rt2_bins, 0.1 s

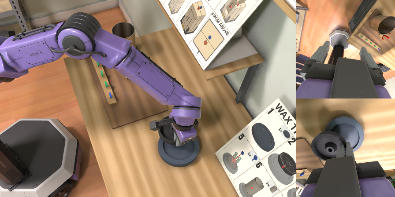R 365 -700 71, 0 1 -100, -40 -92 -1, 7. L 462 -52 309, 0 0 -100, 0 -100 0, 94. Base. Camera -31 -946 1010, 39 39 -84, 71 -71 0

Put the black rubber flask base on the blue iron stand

0 126 122 126 128 128 128 255 128 128 128 128 128 128 0 128 128 128
